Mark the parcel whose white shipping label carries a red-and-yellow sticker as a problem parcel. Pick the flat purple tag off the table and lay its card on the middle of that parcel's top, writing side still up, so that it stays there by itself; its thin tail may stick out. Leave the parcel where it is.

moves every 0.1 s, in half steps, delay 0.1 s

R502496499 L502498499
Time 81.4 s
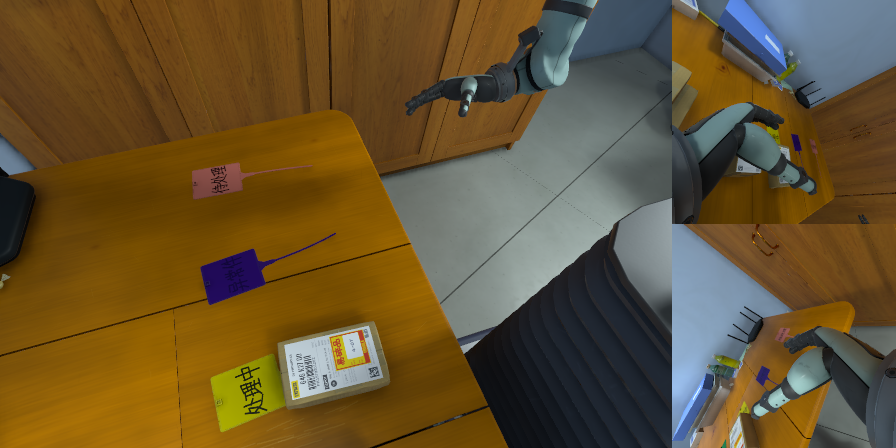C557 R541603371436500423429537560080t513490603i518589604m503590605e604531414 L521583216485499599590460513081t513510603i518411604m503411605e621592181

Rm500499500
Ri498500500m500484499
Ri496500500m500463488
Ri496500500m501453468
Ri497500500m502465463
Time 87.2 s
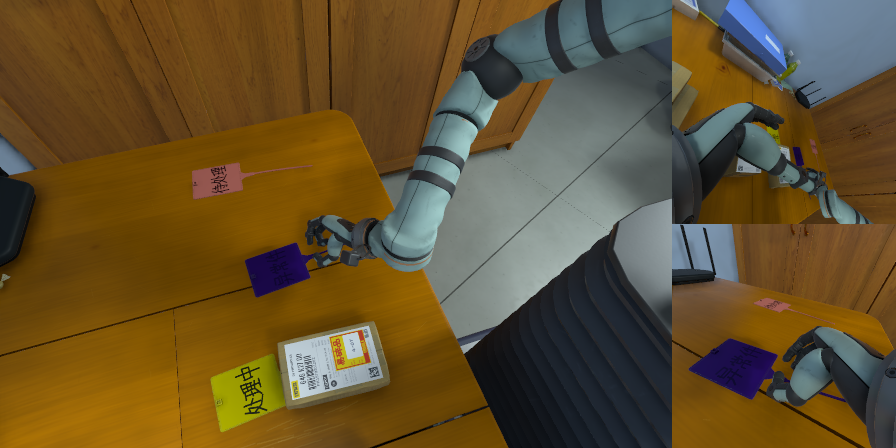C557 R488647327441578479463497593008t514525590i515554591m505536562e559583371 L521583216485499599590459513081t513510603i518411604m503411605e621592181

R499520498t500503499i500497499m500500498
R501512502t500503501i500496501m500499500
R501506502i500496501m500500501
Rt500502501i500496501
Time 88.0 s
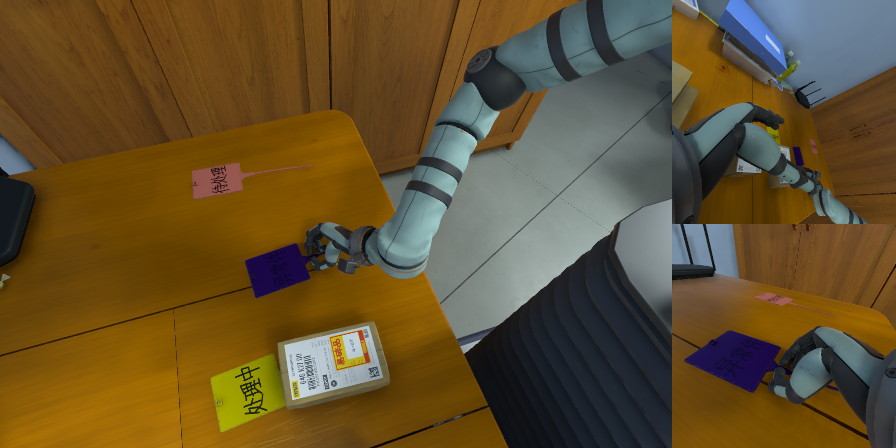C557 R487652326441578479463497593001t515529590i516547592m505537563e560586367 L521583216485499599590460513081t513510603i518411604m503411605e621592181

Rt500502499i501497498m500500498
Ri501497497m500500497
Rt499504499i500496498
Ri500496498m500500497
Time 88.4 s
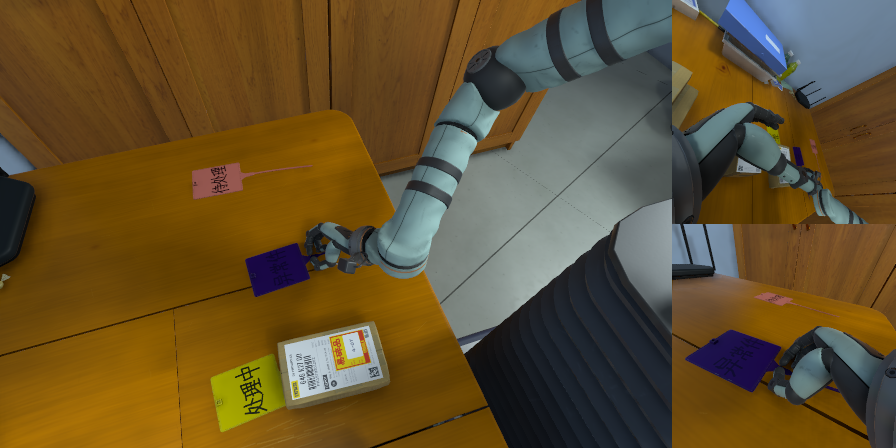C557 R487652327441578479463497593001t516528590i516547592m505537560e560586367 L521583216485499599590460513081t513510603i518411604m503411605e621592181

hold
hold
Rm500500497
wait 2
R501500502m500500498
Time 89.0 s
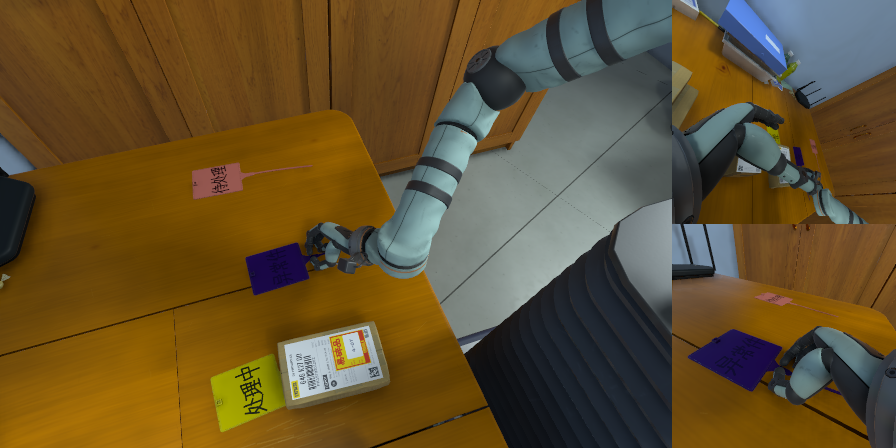C557 R487652327441578479463497593001t516529590i515547592m505537556e560586367 L521583216485499599590460513081t513510603i518411604m503411605e621592181

R501496502
R501490502
R500480500t500503499
R503466500t500502499i501497499m500500501
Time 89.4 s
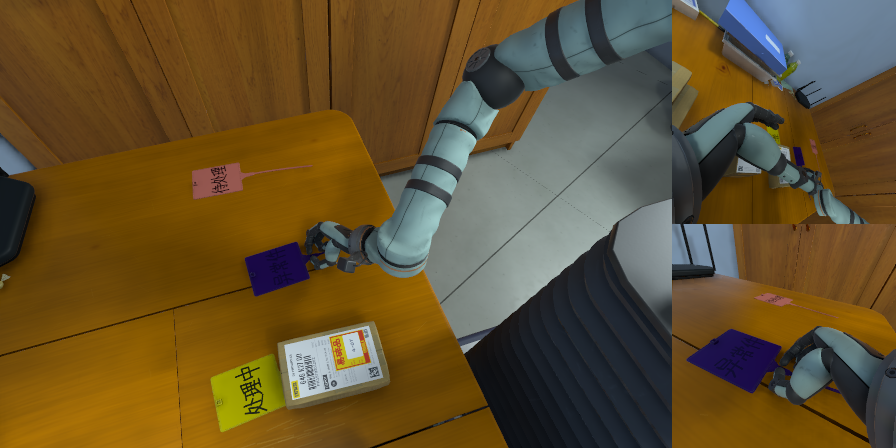C557 R487651327441578479462497593001t515529590i515547592m505537554e560586368 L521583216485499599590459513081t513510603i518411604m503411605e621592181

R503456500m500500502
R503442497
R505428490501502502500e478470517
R515420471501504502500e470470505
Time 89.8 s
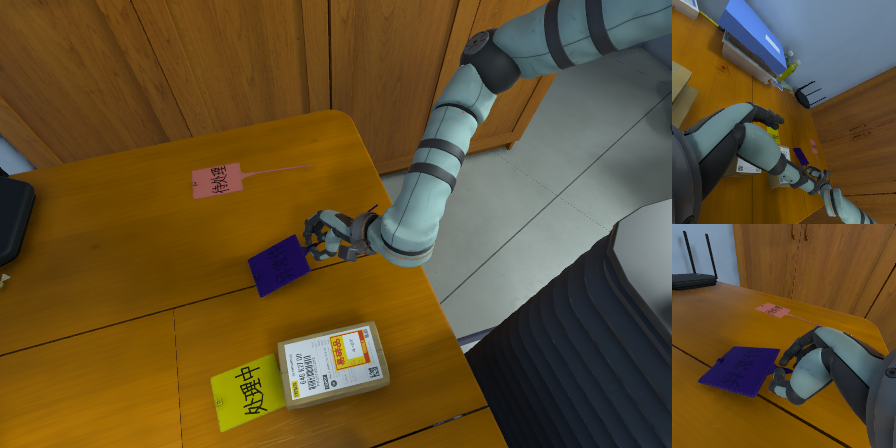C557 R488640326441578479463497593001t515528591i516547592m505537556e558582372 L521583216485499599590460513081t513510603i518411604m503411605e621592181

R526418454502506499500e464474489
R536430434502506499500t500504498i500496498e458482467
R542446421500506500500e456488446
R547462414499508498500t500505498m500500499e454490429
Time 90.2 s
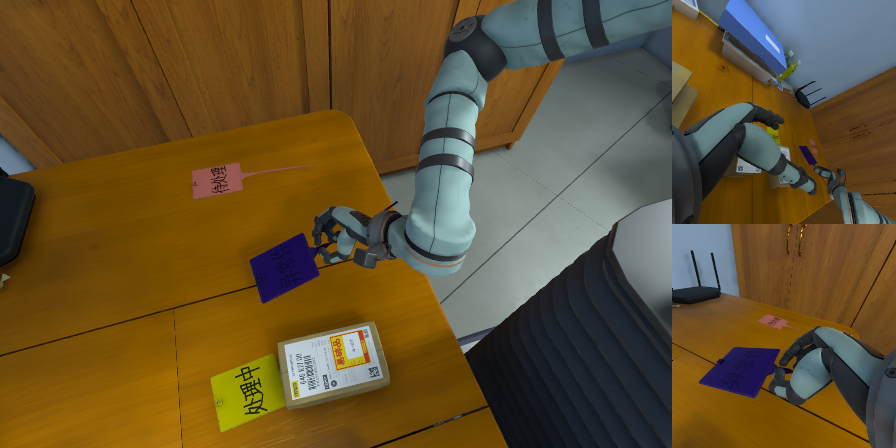C557 R494624315440578482466496594001t515528591i516547592m505537556e550576370 L521583216485499599590459513081t513510603i518411604m503411605e621592181

R550474409500508497500
R550488406502506499500
R549498410502506499500t501505498m500500499
R544508422500506497500
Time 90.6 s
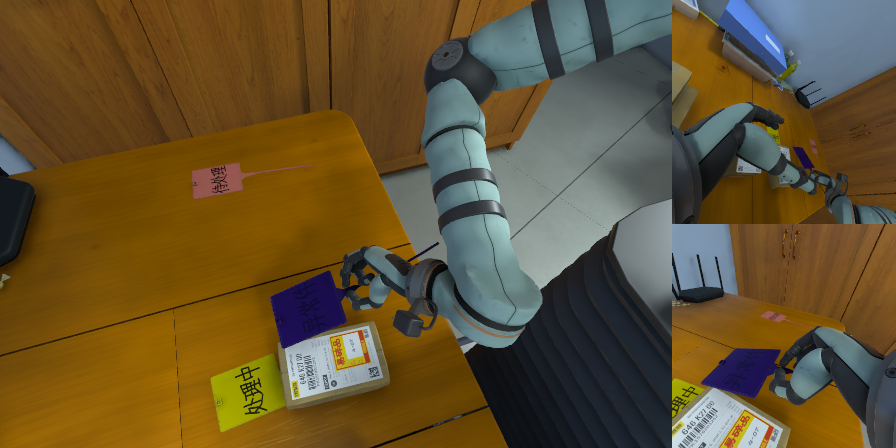C557 R504620295439578485472496596001t515528591i515547592m505537555e541574352 L521583216485499599590459513081t513510603i518411604m503411605e621592181

R537514436499504498500
R527514455500502500500t501504498
R517510474t500503498i500497498m500500501
R509504489
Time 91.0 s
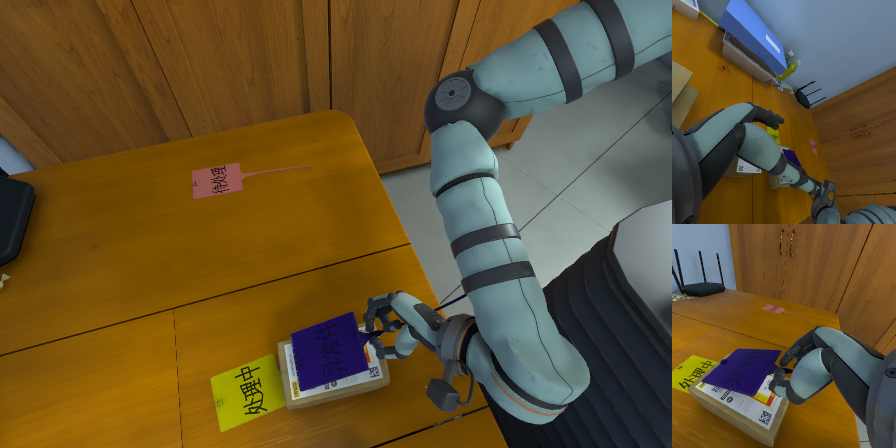C557 R511623282439578488474495597001t515528591i515547592m505537555e538573335 L521583215485499599590460513081t513510603i518411604m503411605e621592181

Rm500500502
R501498502
hold
R503500503
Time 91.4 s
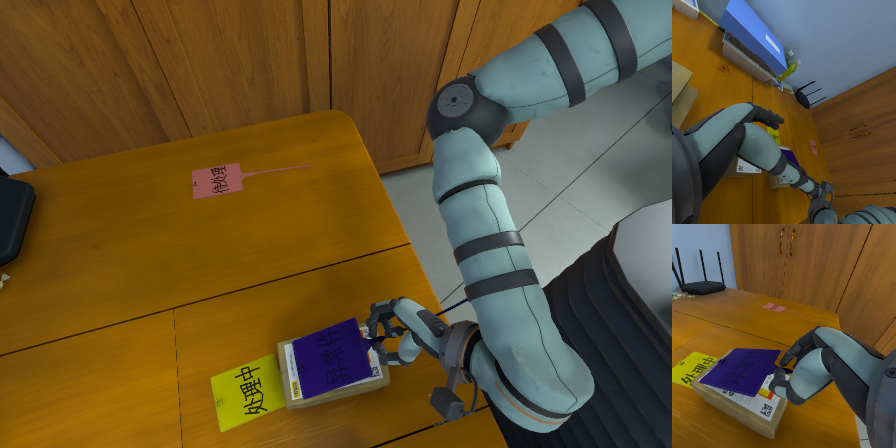C557 R512624281440579487474496597001t515528590i515547592m506537556e539574333 L521583216485499599590460513081t513510603i518411604m503411605e621592181

R501512504
R501526504
R507536505
R512540505
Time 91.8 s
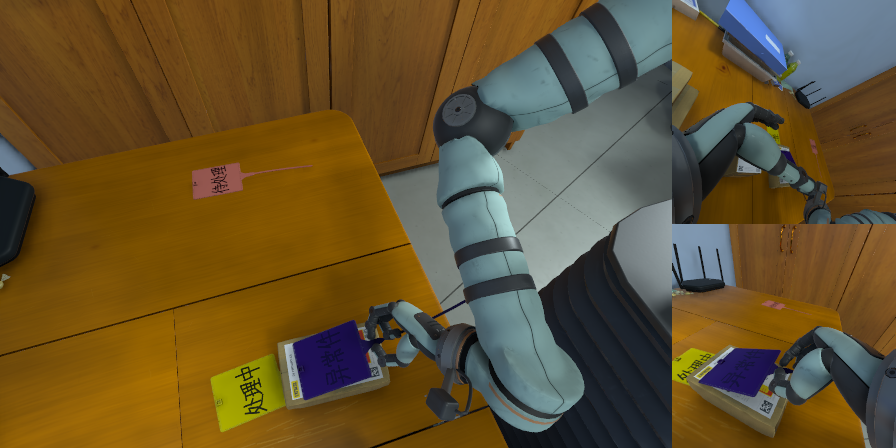C557 R512629281440579487474496597001t515528590i515547592m506537556e542578334 L521583215485499599590460513081t513510603i518411604m503411605e621592181

R511538504e530530501
R508532503
R505522503
R503512500
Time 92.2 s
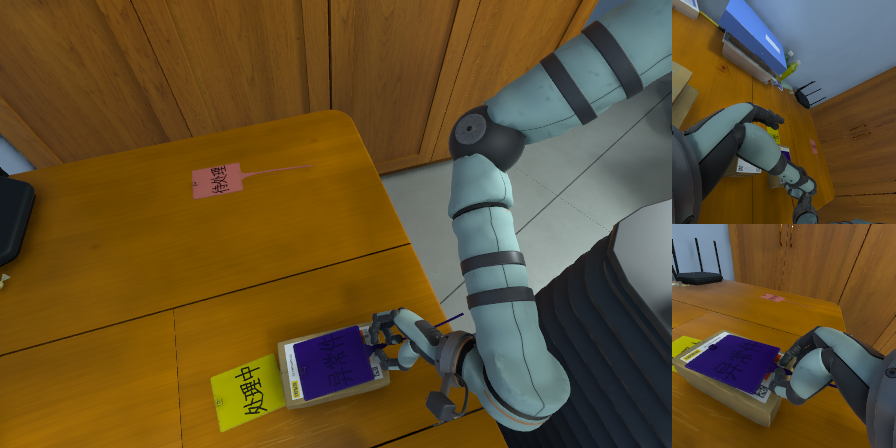C557 R513637282440579488474496597001t515528590i515547592m506537556e549585334 L521583215485499599590460513081t513510603i518411604m503411605e621592181

R501506502
hold
hold
R501496502t500502499i500498499
R501494502t500501500i500499500
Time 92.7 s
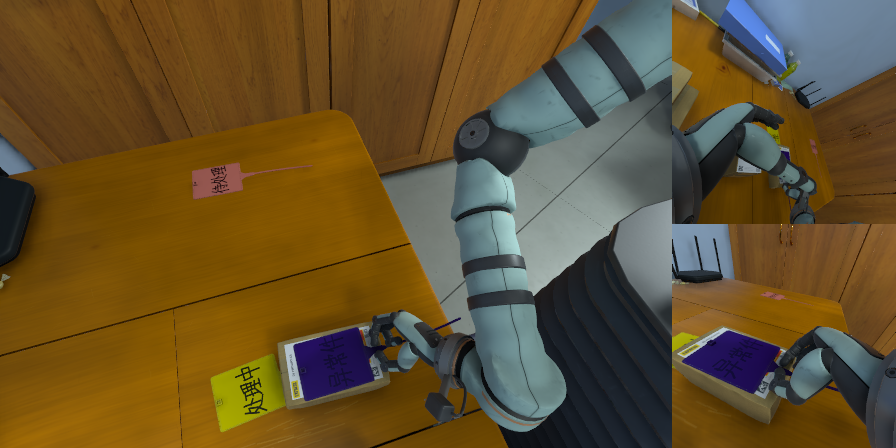C557 R513639282440579487474496597001t515528590i515547592m506537556e550586334 L521583215485499599590460513081t513510603i518411604m503411605e621592181

Rt500499500i500501500
R501494502t500498500i500502500
R501494502t500497500i500503500
R501492502t500493500i499509499m500500502
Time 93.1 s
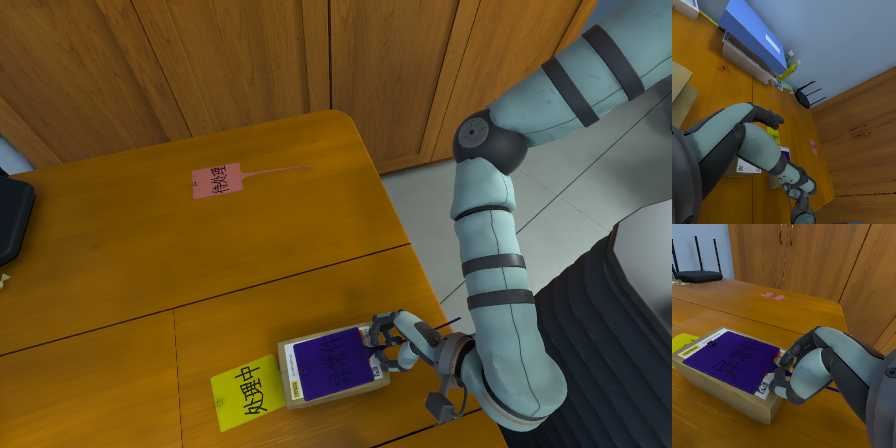C557 R513638282440579487474496597002t515528590i515548592m506537556e550586334 L521583215485499599590460513081t513510603i518411604m503411605e621592181

R501482502t499488500i498513499m500500504
R503468503t498487501i498516499m500500504
R505448506m500500503
R509430511t499495500m500500502e431420499
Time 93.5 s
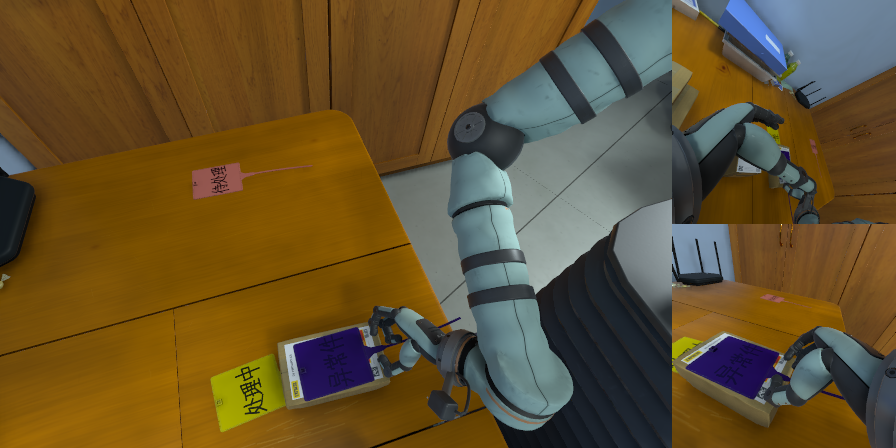C557 R514634282440579487474496596019t514517591i514561591m505537560e547584335 L521583215485499599590460513081t513510603i518411604m503411605e621592181

R521418524499500498500e410374491
R530414540e420362490
R529428546e449390494
R526448539e473426497
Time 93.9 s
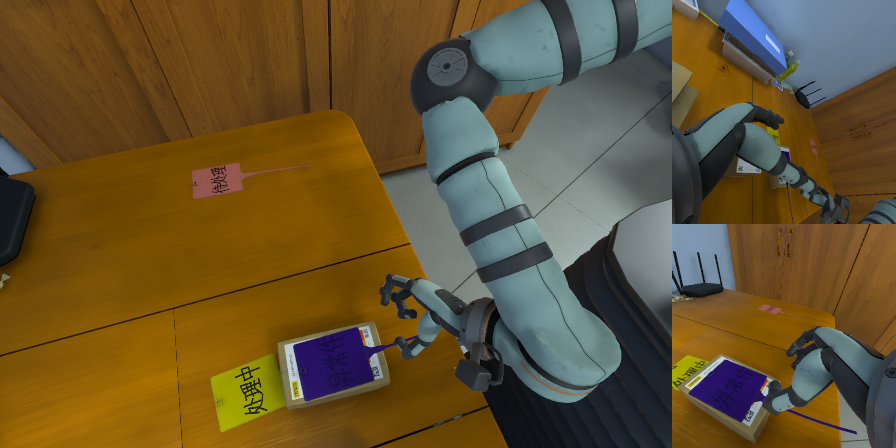C557 R518618287440578485473497596027t513512591i513567591m505537562e531560334 L521583215485499599590459513081t513510603i518411604m503411605e621592181

R517472522
R507490508
R501496502503502500500
hold
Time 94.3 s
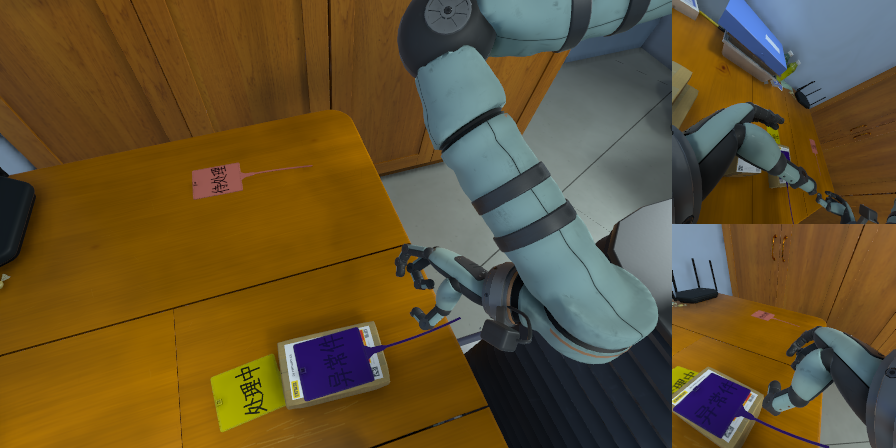C557 R521611292440579486474497596027t513512591i513567591m505537562e527550334 L521583216485499599590460513081t513510603i518411604m503411605e621592181

hold
hold
hold
hold
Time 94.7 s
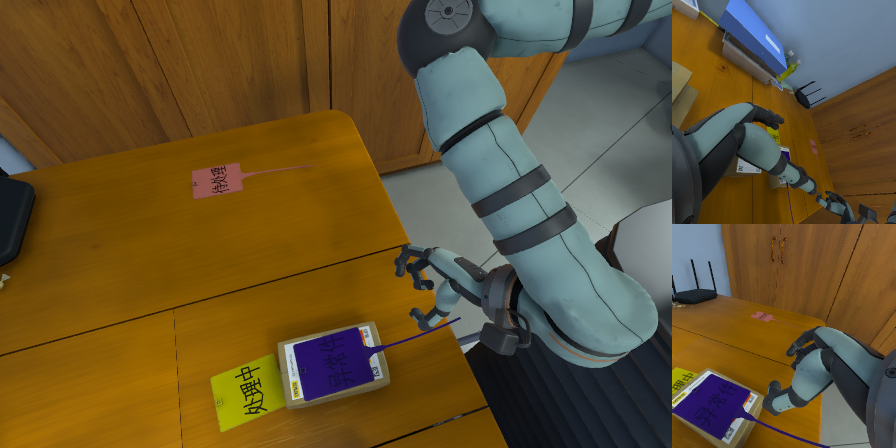C557 R521611292440579487474496597027t513512591i513567591m505537562e527549333 L521584215485499599590459513081t513510603i518411604m503411605e621592181

hold
hold
hold
hold
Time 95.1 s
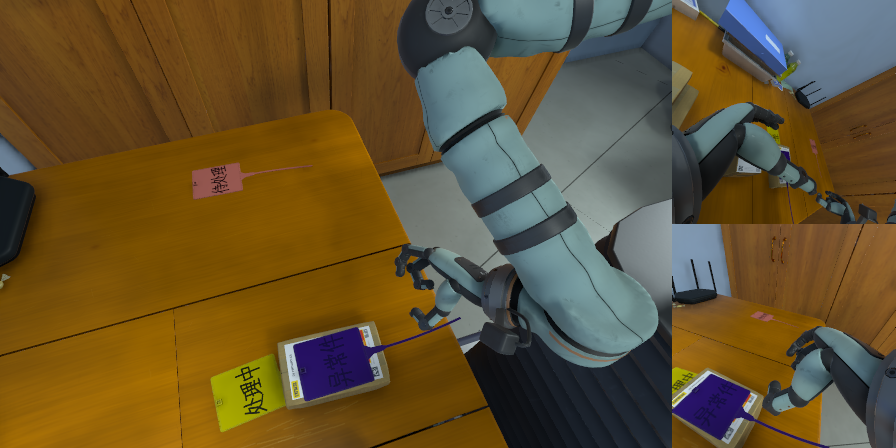C557 R521611292440579488474496597027t513512591i513567591m505537562e527549333 L521583216485499599590459513081t513510603i518411604m503411605e621592181

hold
hold
hold
hold
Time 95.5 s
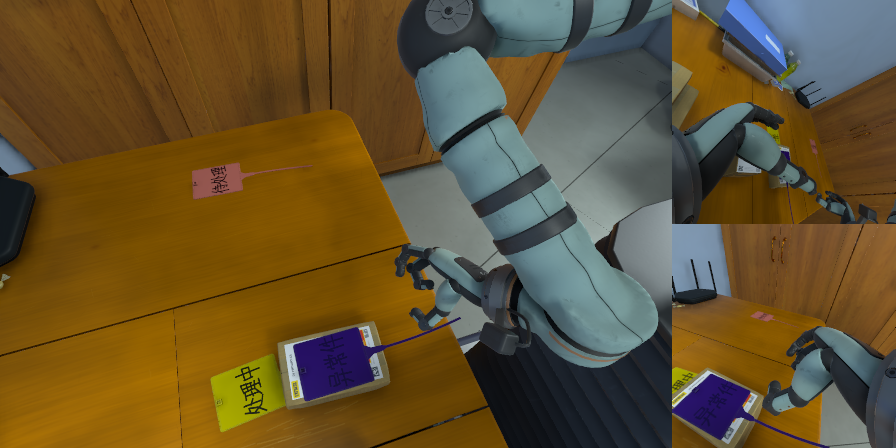C557 R521611292440579488474496597027t513512591i513567591m505537562e527549333 L521583216485499599590459513081t513510603i518411604m503411605e621592181

done
